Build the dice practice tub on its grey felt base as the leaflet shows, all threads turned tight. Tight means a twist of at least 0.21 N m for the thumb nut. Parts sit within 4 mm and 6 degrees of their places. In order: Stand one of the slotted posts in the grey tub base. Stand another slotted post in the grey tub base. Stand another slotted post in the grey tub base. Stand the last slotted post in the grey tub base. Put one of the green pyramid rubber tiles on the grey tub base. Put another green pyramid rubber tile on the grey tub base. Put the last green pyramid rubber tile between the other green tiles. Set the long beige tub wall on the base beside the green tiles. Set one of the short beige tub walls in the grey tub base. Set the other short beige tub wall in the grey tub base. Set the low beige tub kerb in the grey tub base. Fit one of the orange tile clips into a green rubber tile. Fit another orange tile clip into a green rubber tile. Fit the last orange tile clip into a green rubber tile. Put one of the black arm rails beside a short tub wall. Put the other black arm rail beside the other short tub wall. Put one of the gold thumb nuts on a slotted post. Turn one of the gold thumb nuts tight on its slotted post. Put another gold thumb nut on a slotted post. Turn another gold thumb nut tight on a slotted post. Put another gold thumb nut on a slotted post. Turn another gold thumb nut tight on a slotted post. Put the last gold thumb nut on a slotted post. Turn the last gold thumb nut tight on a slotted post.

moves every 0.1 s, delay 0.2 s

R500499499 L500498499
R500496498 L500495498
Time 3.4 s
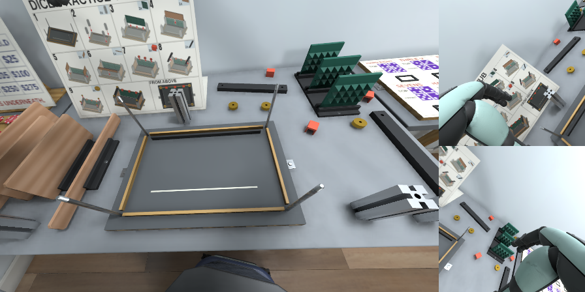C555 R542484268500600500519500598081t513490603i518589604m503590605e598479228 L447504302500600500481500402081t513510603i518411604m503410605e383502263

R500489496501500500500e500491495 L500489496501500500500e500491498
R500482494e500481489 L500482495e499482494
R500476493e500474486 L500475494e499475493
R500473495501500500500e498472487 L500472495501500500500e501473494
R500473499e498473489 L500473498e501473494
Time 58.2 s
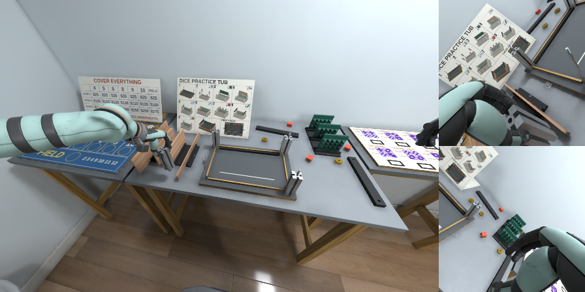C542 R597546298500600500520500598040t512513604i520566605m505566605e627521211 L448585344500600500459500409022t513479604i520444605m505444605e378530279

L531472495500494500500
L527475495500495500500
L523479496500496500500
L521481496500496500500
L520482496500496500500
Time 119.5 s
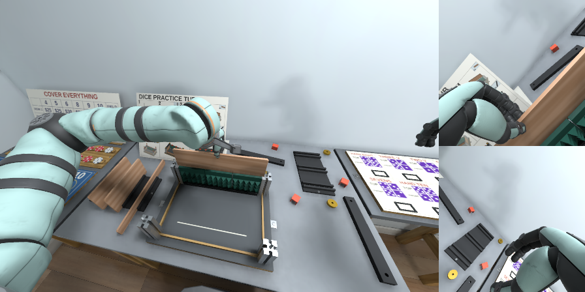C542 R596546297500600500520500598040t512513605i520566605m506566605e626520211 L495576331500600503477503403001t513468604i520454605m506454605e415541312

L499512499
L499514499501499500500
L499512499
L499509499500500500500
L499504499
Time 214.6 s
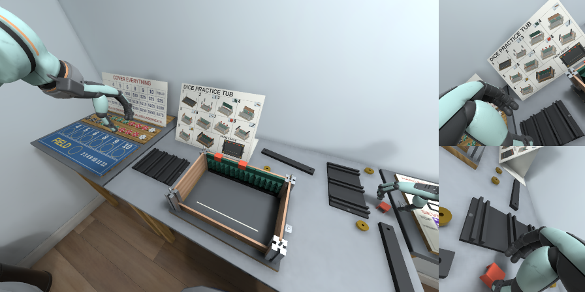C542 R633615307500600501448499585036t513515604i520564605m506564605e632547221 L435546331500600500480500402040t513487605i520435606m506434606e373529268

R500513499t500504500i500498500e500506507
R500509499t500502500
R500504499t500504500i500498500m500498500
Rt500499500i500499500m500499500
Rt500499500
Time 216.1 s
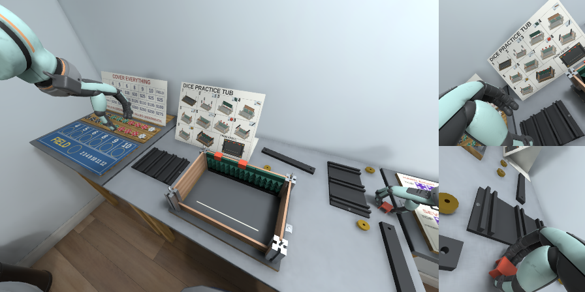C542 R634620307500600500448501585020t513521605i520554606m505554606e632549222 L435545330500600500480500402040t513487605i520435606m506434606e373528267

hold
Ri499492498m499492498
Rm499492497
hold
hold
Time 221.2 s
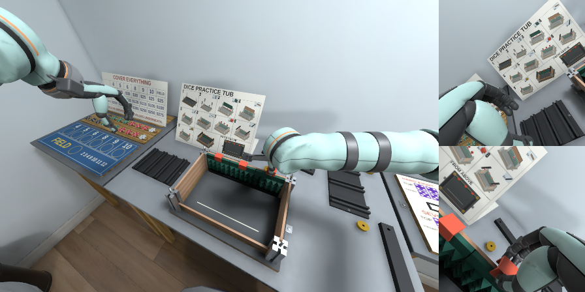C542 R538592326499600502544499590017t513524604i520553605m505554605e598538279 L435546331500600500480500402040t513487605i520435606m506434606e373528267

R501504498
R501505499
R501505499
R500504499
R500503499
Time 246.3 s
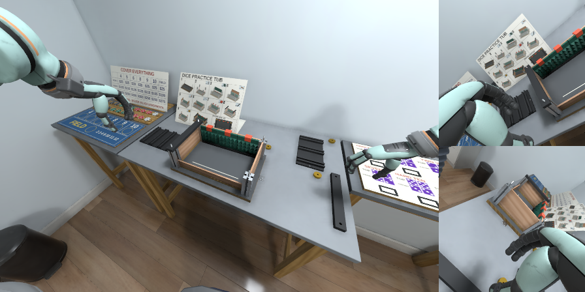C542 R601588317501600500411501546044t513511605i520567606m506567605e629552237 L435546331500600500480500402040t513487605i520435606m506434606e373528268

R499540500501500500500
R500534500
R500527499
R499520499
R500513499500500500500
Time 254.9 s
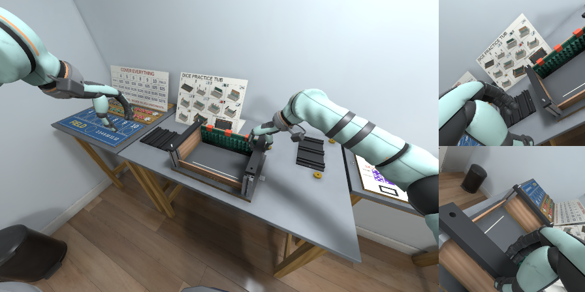C542 R531587346501600499410501544025t512520604i520557605m505557605e595558281 L435546331500600500480500402040t513487605i520435606m506434606e373529268

R501495498501501500500t502518495m500490497
R501495498501501501500
R501497498500502501500
R501498498500502501500
R501498498501501501500
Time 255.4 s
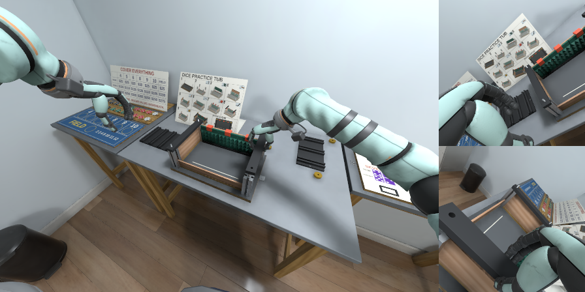C542 R531586346500600499411501545025t512520604i520557605m506558606e596557280 L435546330500600500480500402040t513487605i520435606m506434606e373528267

hold
hold
R500498499501501500500
R499498499502501500500
R499501499
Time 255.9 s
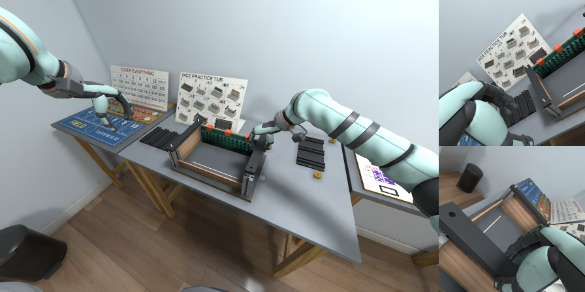C542 R531586345499600500411499546025t512520604i520557605m506558606e597557280 L435546330500600500480500402040t513487605i520435606m506434606e373528267

R500503499t503518495
R501504499
R501503498
R501501498
hold
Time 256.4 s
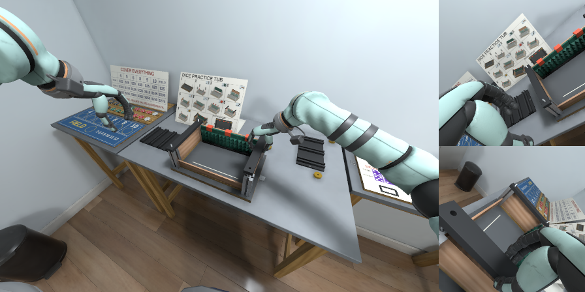C542 R531587346499600501412499547025t513520604i520557605m506557606e597559280 L435546330500600500480500402040t513487605i520435606m506434606e373528267

hold
hold
R501497499
R501495499
hold
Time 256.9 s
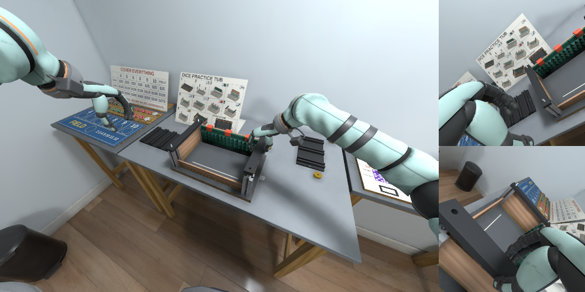C542 R531588346499600501412499547025t513520604i520557605m506557606e597559280 L435546330500600500480500402040t513487605i520435606m506434606e373528267

R501498499501499499500
hold
R500499498501500499500
R500499498502500499500
hold
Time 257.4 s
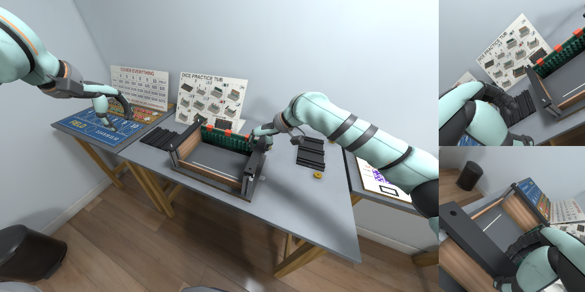C542 R531587346501600502411499546025t513520604i520557605m506557606e597559280 L435546330500600500480500402040t513487605i520435606m506434606e373528267

R501499498502500500500
R501499498502500499500
R500499498502500499500
R500499498502500499500
hold
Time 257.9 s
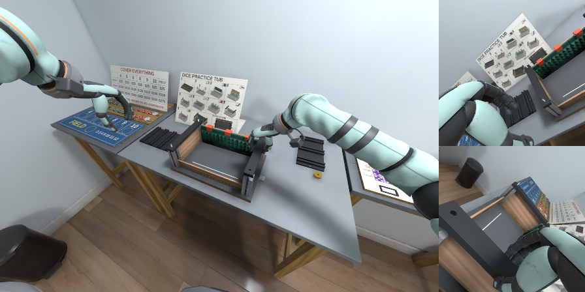C542 R531588346502600505411499546025t513520604i520557605m506557606e597559279 L435546330500600500480500402040t513487605i520435606m506434606e373528267

R501498499
hold
hold
R501496498
R501495498
R500496499
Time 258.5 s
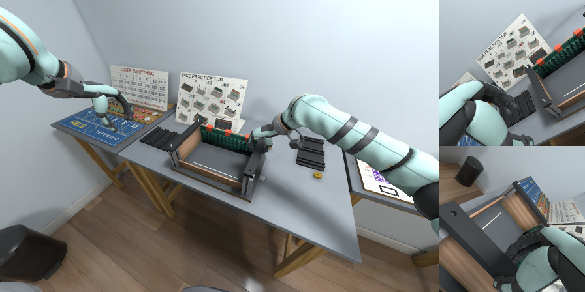C542 R531588346503600507411499546025t513520604i520557605m506557606e597559279 L435546330500600500480500402040t513487605i520435606m506434606e373528267

hold
R501499499499500501500
R501499499498500501500
R501500499498500501500
R501500499498500501500
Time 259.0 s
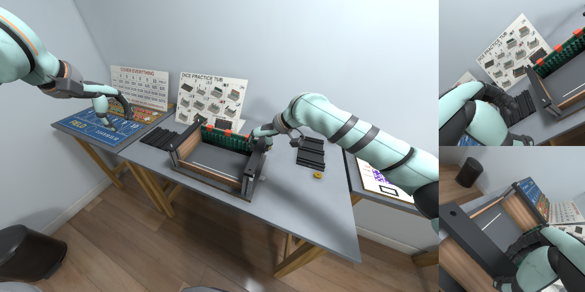C542 R531587346502600505411499546025t513520604i520557605m506557606e597559279 L435546330500600500480500402040t513487605i520435606m506434606e373528267

R501499499498500501500
R501499499
R500499499499500501500
hold
hold
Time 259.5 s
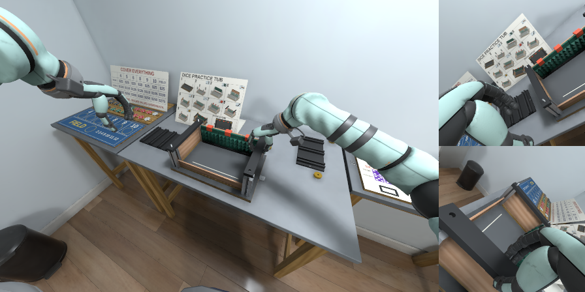C542 R531588346501600502411499546025t513520604i520557605m506557606e597559280 L435546330500600500480500402040t513487605i520435606m506434606e373528267

hold
R501499498
R501501498500499500500
R501502498
R502502498
R502501499
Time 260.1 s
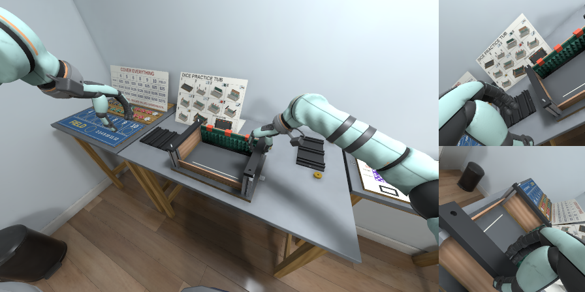C542 R531589346500600501411499545025t513520604i520557605m506557606e596559280 L435546330500600500480500402040t513487605i520435606m506434606e373528267

hold
R501499499
R500500500
hold
R499500498
hold
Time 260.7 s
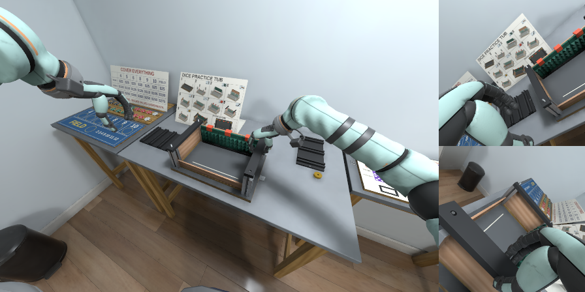C542 R531590346500600501411499545025t513520604i520557605m506557606e596560280 L435546330500600500480500402040t513487605i520435606m506434606e373528267

R500500498
R501499497
R502499497m499490495
R502499498
R502499499
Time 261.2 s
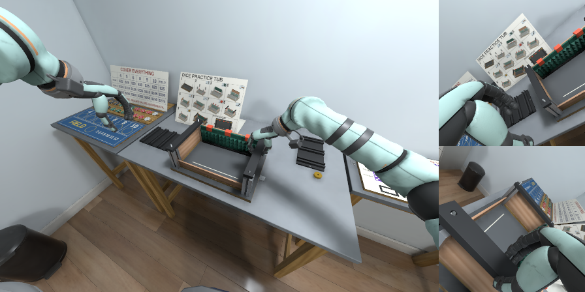C542 R531590345500600501411499545025t513520604i520557605m506557606e596560279 L435546330500600500480500402040t513487605i520435606m506434606e373528267

R502500499
R501502499
R500503499
R500503499
R501502499
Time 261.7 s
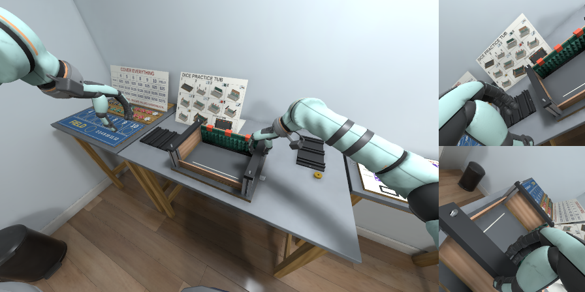C542 R532592346500600501411499545025t513520604i520557605m505557605e597561279 L435546330500600500480500402040t513487605i520435606m506434606e373528267

R501501499
hold
hold
Rt501514497i499493498m500492498
Rt500505499i500498499m500497499
Rt500499500i500501500m500501500
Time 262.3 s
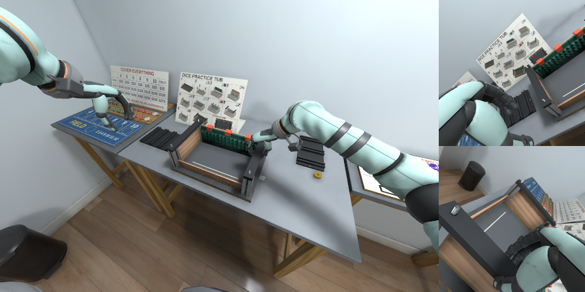C542 R531593346500600501411499545026t513519604i520557605m505557605e596562279 L435546331500600500480500402040t513487605i520435606m506434606e373528267

Rt500499500i500502500
Rt500498500i500502500m500502500
Rt500498500i500502500m500502500
Rt500495500i500506500m500506500
hold
Rt500497500
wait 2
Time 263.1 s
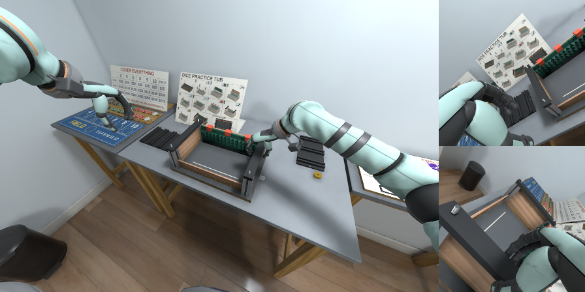C542 R531593346500600501411499545038t513514604i520564605m505564605e596562279 L435546330500600500480500402040t513487605i520435606m506434606e373528267

R500494499
R500488498
R501482498
R501478499
R501478499
R501482499
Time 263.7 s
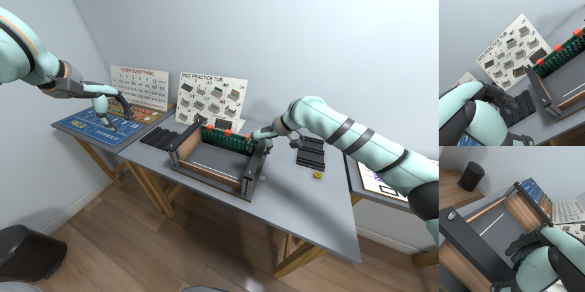C542 R531589346500600502411499545039t513513604i520565605m505565605e596560280 L435546330500600500480500402040t513487605i520435606m506434606e373528267

R500490499
hold
R501498498
R501498498
hold
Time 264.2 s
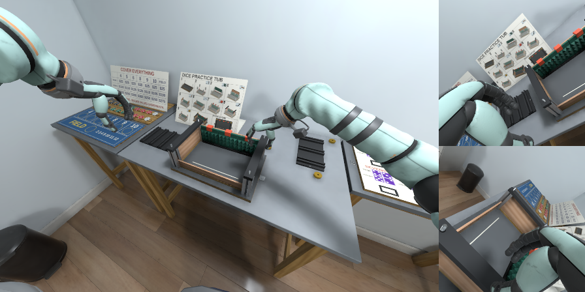C542 R531582346500600501411499545039t513513604i520565605m505565605e596556281 L435546330500600500480500402040t513487605i520435606m506434606e373528267

Rt500498501i500504501m500497499
Rt500491501i498511501m499483489
Rt500482500i496516500m499476476
Rt500480499i495520498m500476464
Rt500484498i495514498m501487469
Rm501495480
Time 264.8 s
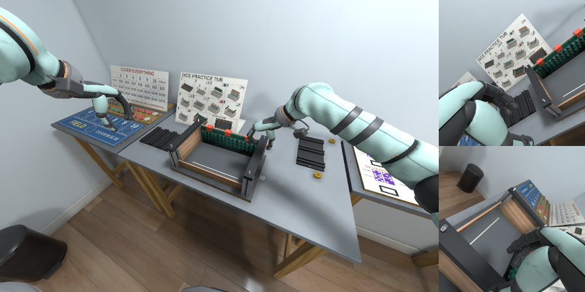C542 R531582346500600501411499545044t513506605i518575606m504550595e596556280 L435546330500600500480500402040t513487605i520435606m506434606e373528267

Ri498502499
hold
R501498499
R503494499
R507491498500501500500t500502501i499492502
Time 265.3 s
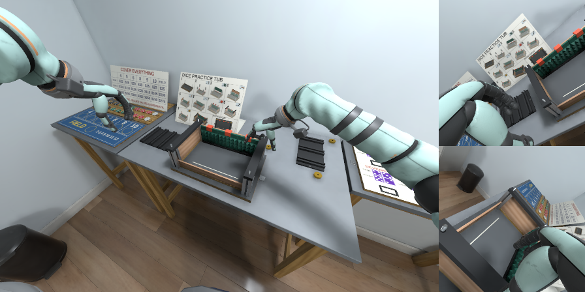C542 R531582346500600501411499545060t512490603i513589604m505536563e596556280 L435546330500600500480500402040t513487605i520435606m506434606e373528267

R513493498500502500500t500508501i499487501
R518497498500503500500t500511501i500484501
R520500497500503500500t500512501i500488500
R521502497500503500500i500495500
R520504498500503500500t500506499i500494500
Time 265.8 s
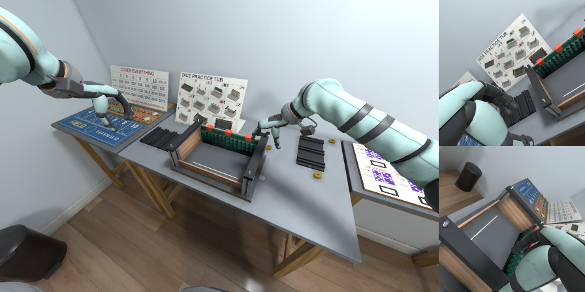C542 R537580345500600501412499548046t512497604i513575605m505536563e601555278 L435546330500600500480500402040t513487605i520435606m506434606e373528267

R520504498500503500500t500503498
R520504498500504500500t500507499
R519504498500503500500t500501500i500496500m500500499
R520505498500503500500t501507500i501490499m500500498
R521506497500504500500t500503500i500501500m500501500e510500491
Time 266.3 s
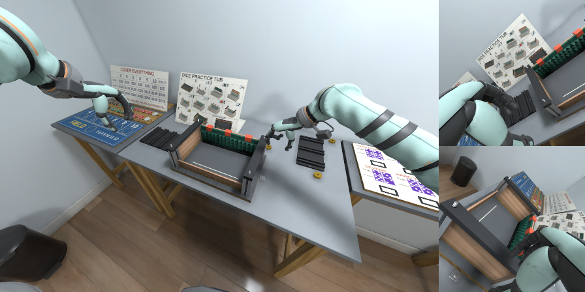C542 R547582345500600501415499553033t513506605i513568605m505536563e605556274 L435546330500600500480500402040t513487605i520435606m506434606e373528267

R526507497500504499500t500506500i500497500m500501500
R531509497500505500500t500501500i500505501m500500501
R538512497499506500500i500503500
R544513497499507500500
R543513496500507500500
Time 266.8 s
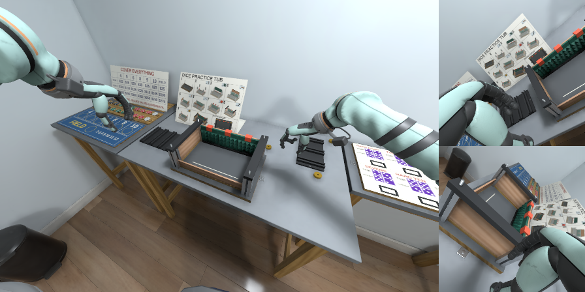C542 R561587344500600501419499559025t513512605i513564605m505537562e612557267 L435546331500600500480500402040t513487605i520435606m506434606e373528267

R541514496500507500500
R538516497500506499500
R535518497500506499500
R532521497500506500500
R528525498500504500500
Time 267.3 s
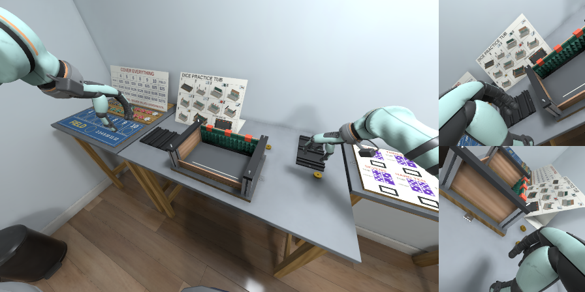C542 R583596343500600500427500569028t513512605i513567605m505537563e619560258 L435546331500600500480500402040t513487605i520435606m506434606e373528267

R519527498500503499500
R510526498
R504521499
R501514499
R500506499
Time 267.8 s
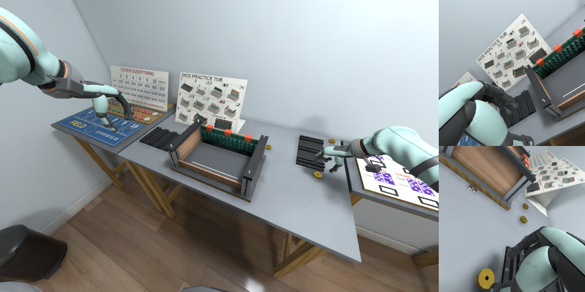C542 R596610342501600500433500574028t513512605i513567605m505537563e620567254 L435546331500600500480500402040t513487605i520435606m506434606e373528267

hold
hold
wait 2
R499498499
hold
R499498499
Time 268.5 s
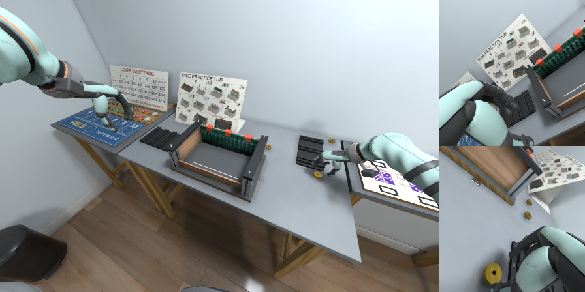C542 R597614342501600500433501574028t513512605i513567605m505537563e619569254 L435546331500600500480500402040t513487605i520435606m506434606e373528267

hold
hold
R500503499
R500507499500500501500
R500511499
R499514499t500502500i500497500
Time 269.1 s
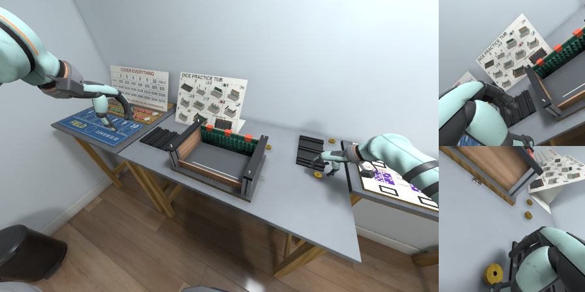C542 R596616342500600500433500574028t513512605i513567605m505537563e619570254 L435546331500600500480500402040t513487605i520435606m506434606e373528267

R499512499501501500500t500504500i500496500m500500499
R500508499t500502500i500498500m500500499
R500504499t500504500i500497500
Rt499500500i500501500m500500501
Rt500499500m500500501
